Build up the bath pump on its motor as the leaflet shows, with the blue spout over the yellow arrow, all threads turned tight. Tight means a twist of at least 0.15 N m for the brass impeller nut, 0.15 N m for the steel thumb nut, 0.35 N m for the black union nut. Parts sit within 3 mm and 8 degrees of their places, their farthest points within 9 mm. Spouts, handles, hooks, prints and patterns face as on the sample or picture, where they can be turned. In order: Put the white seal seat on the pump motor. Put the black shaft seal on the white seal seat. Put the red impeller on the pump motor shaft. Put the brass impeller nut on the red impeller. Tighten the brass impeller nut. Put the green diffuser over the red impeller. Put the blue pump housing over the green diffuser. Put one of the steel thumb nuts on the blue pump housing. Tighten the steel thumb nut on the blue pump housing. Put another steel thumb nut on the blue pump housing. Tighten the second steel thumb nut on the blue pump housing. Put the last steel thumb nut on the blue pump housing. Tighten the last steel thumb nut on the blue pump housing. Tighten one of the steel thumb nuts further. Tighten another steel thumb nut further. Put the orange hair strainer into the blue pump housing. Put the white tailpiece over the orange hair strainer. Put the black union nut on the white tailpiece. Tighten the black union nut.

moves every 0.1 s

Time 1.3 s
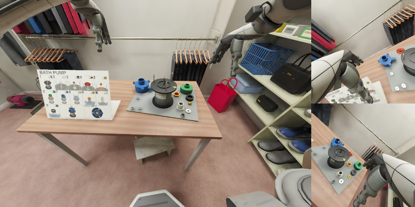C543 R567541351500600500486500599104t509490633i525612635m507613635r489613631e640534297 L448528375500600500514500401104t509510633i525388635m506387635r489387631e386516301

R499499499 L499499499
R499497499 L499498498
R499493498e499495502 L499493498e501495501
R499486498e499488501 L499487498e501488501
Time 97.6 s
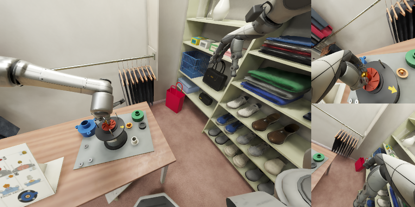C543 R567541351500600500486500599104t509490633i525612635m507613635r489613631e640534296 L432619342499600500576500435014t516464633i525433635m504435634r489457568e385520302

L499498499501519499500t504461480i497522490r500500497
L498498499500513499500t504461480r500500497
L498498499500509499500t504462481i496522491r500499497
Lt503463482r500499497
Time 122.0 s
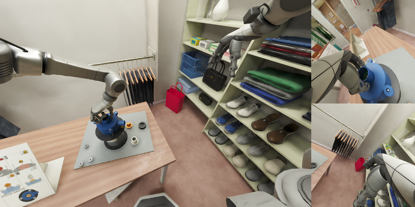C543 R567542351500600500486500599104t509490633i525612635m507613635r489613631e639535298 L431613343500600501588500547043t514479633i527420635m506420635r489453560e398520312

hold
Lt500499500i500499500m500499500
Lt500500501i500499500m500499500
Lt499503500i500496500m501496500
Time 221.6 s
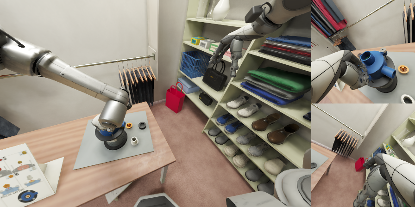C543 R567542350500600500486500599104t509490633i525612635m507613635r489613631e640534296 L442615327496600507585507448016t516465634i525433635m506433635r489454560e404509309

L498499499498555505500t499489497i499507498
L498500499498555504500t499489497e472482473
L498499499498554503500t499486496i498508498m500507497
L499499498498555504500t499485495e447497456
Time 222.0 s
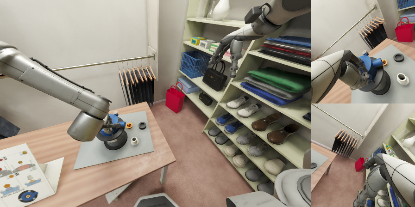C543 R567542351500600500486500599104t509490633i525612635m507613635r489613631e640534296 L441616327496600507533508406016t516465634i526433635m506434635r489454560e394501299

L498500498498555504500t499486495e436513448
L498499499498552503500t499487496m500506497e444515450
L498499499499534501500t499488496i499508497
L499499500t499487496i499509497m500507497
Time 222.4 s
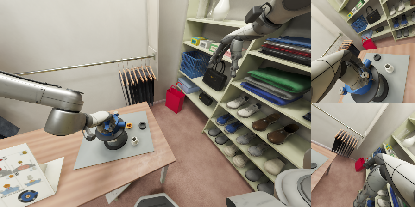C543 R568542351500600500486500599104t509490633i525612635m507613635r489613631e641534296 L442615327495600507457504410016t516465633i525433636m506433635r489454560e375505282

Lt499486496i499510497m500508497
Lt499483494i498511496m500509496
Lt499488497i498507498m500506498
Lt499488497m500505498
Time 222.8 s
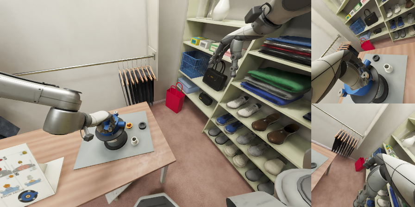C543 R567542351500600500486500599104t509490633i525612635m507613635r489613631e640534296 L441615327495600507456504410015t516465634i526434635m506434635r489454560e374505281

Lt499489497i499506498
L498500498t499487496i499507497m500506497
Lt498491497i499506498m500504498
Lt498491497
Lt499488497i498508498m500507498
Lt499482495i498511497m500510496
